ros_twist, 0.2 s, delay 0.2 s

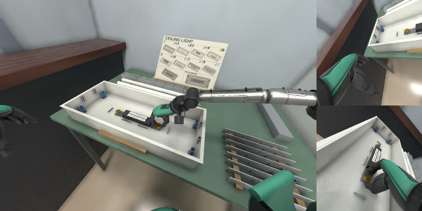R 467 -162 23, 1 1 -100, 64 76 1, 16, tips 13 33 123, 25 64 126, 7 64 126, -10 41 57, -21 40 52. L 460 285 141, 0 0 -100, -100 0 0, 96, tips 15 12 123, 21 -106 124, 4 -106 125, -13 -107 122, -28 -104 102. Base. Head -19 31. Camera 163 -29 435, 70 -28 -65, -32 -95 6

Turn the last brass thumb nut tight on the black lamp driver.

right_twist: {linear: {x: 0.000, y: 0.006, z: -0.003}, angular: {x: 0.01, y: -0.02, z: -1.65}}
right_gripper: {position: 0.001}
right_thumb: {thumb_x: 0.000, thumb_y: 0.000, thumb_z: 0.000}
right_index: {index_x: 0.000, index_y: 0.000, index_z: 0.000}
right_middle: {middle_x: 0.000, middle_y: 0.000, middle_z: 0.000}
right_ring: {ring_x: 0.000, ring_y: 0.000, ring_z: 0.000}
right_little: {little_x: 0.000, little_y: 0.000, little_z: 0.000}
left_twist: {linear: {x: 0.000, y: 0.000, z: 0.000}, angular: {x: 0.00, y: 0.00, z: 0.00}}
left_gripper: {position: 0.096}
left_thumb: {thumb_x: 0.000, thumb_y: 0.000, thumb_z: 0.000}
left_index: {index_x: 0.000, index_y: 0.000, index_z: 0.000}
left_middle: {middle_x: 0.000, middle_y: 0.000, middle_z: 0.000}
left_ring: {ring_x: 0.000, ring_y: 0.000, ring_z: 0.000}
left_little: {little_x: 0.000, little_y: 0.000, little_z: 0.000}
cmd_vel: {linear: {x: 0.000, y: 0.000}, angular: {z: 0.00}}
head: {pan: 0.00, tilt: 0.00}
